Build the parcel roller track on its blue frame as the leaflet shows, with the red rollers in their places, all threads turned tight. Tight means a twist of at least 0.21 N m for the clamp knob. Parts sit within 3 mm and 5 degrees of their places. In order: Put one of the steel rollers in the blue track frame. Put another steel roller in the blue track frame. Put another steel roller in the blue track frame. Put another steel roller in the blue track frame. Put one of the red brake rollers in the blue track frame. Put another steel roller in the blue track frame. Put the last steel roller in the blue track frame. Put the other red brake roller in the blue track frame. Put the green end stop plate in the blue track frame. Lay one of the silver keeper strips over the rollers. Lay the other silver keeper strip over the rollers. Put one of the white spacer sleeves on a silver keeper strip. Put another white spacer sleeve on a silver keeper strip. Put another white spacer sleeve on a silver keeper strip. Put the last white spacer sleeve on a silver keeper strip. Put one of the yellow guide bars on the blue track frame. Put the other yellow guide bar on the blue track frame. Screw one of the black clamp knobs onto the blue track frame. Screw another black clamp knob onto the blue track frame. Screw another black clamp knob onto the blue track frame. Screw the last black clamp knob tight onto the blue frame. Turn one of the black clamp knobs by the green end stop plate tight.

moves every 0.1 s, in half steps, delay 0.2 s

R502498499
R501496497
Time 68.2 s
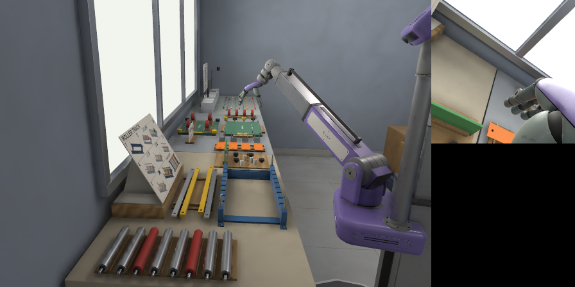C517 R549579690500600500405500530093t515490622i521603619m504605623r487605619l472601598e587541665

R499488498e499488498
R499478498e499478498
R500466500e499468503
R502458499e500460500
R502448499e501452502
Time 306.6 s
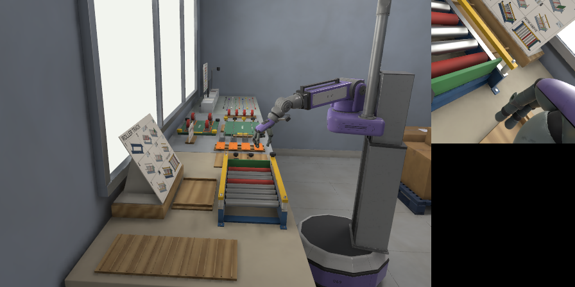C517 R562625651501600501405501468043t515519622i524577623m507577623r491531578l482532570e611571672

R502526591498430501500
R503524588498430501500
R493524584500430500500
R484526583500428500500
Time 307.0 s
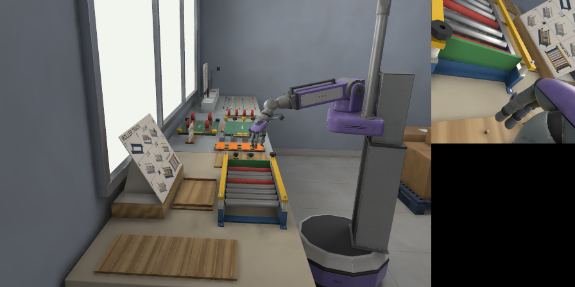C517 R561631669500600501431500427043t515519622i524577623m507577623r491531578l482532570e602576695

R479528580501428497500
R481526580501430497500
R481524575501434497500
R486526559501448497500
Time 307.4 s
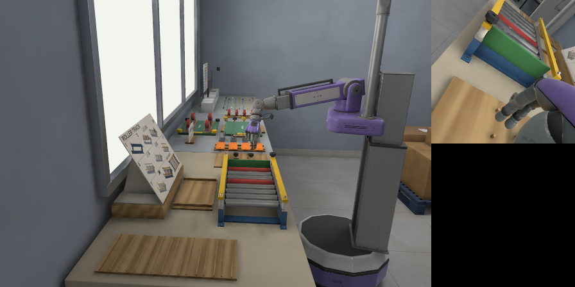C517 R557636686499600500474500403043t515519622i524577623m507577623r491531578l482532570e589581713

R492534535501470497500
R499530515502488499500
hold
hold
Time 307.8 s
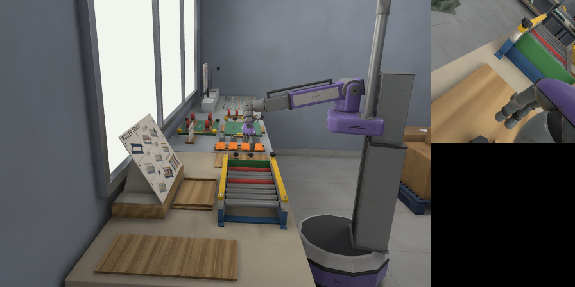C517 R555642695499600500504500400043t515519622i524577623m507577623r491531578l482532570e575586722

hold
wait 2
R502498499
R504498499
hold
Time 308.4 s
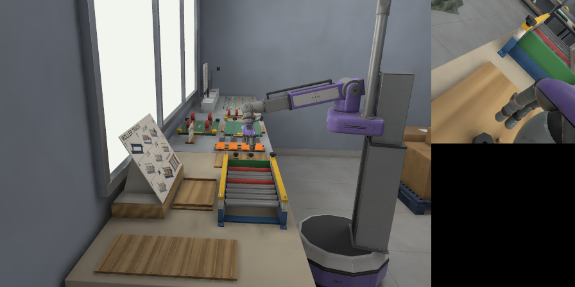C517 R555643696499600500505500400043t515519622i524577623m507577623r491531578l482532570e575587722

hold
hold
R501520502
R501540502t500502500i500497500m500499500
R501546502497500499500t500505500i500494500m500495500
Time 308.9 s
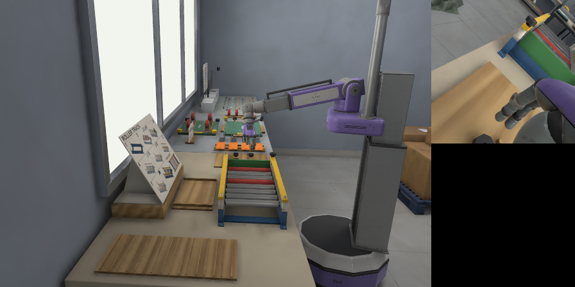C517 R555643695499600501505501400043t515519622i524577623m507577623r491531578l482532570e575587722

R501538502t500508500i500493500m500492500
R501522502500500500500t500510500i500493500m500490500
Rt500504500i500494500m500496500
Rt500503500m500496500
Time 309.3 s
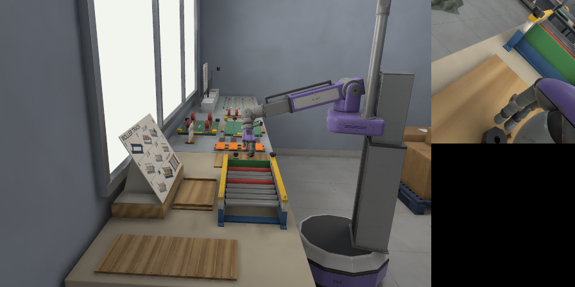C517 R555652695500600499505499400034t515523622i524571623m507572623r491531578l482532570e574595723

R503498501t501503498i500497499m500499499
Rt501511497i499494499m500496499r500499497l501500498
Rt502518494i499491498m499493497r500499496l502499496
Rt502515496i499492498m499494498r500499496
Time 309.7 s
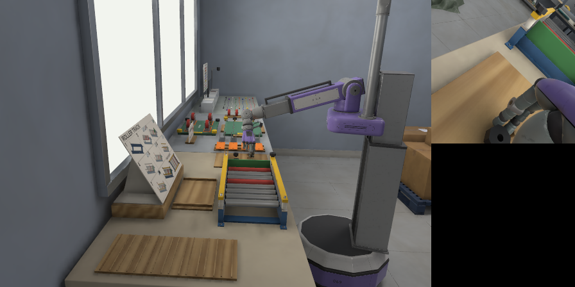C517 R555653695500600500505500400026t515526622i524567623m507567623r491531578l482532570e574596722

R503488497500498500500t502512496r500499496l502499496
R505470492500496500500t502511497r500499496l501499496
R515452471500486500500r500499496l501499496
R527440441498472501500r500499496l501499496
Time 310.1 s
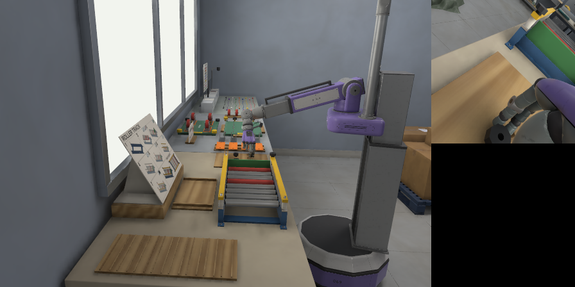C517 R555652695500600500505500400024t515528621i524567623m506567622r492530575l483531566e574595722

R536436414498462501500t501512497i499492499r500499496l501500497
R539434404500456500500t501514496i499491499m500494499r500499496
R541432404500454500500t501516495i499490498m500493498r500499496l500500498
R540430402499454498500t502517494i498489497r500499496l500500498
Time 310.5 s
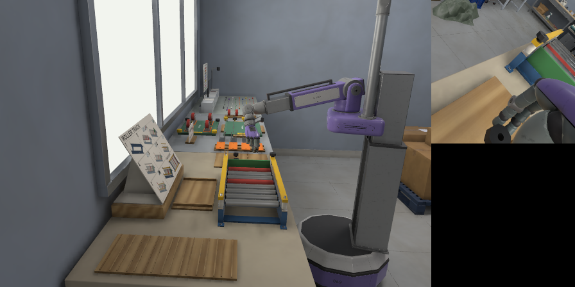C517 R559642684499600500522500402024t515528622i524567623m506566622r492529570l484530560e575586712

R541432404499456498500r500500496
R540434406499458498500t502516495i498490498l500501499
R535444421497464499500t502517495
R525458442497472499500
